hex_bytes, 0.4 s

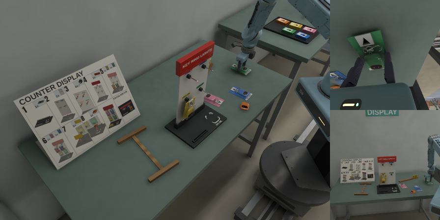R 449 823 1202, 1 100 0, 66 0 75, 49. Base. Camera 850, 0 70 71, 100 0 0

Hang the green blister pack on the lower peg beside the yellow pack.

7D85F65FA690A288ED5D8800800800
